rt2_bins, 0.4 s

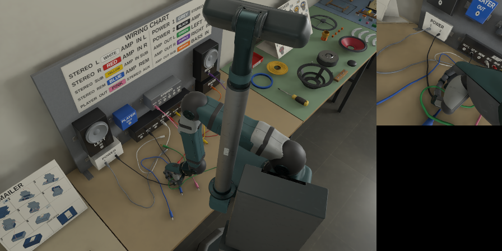R 94 447 5, -23 11 -97, 45 89 0, 0, tips 18 34 106, 20 49 107, 6 43 74. Base. Camera -579 94 1326, 60 23 -77, 35 -93 0

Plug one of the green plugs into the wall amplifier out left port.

0 119 133 179 120 130 132 254 128 133 127 128 125 126 128 128 125 128 128 128
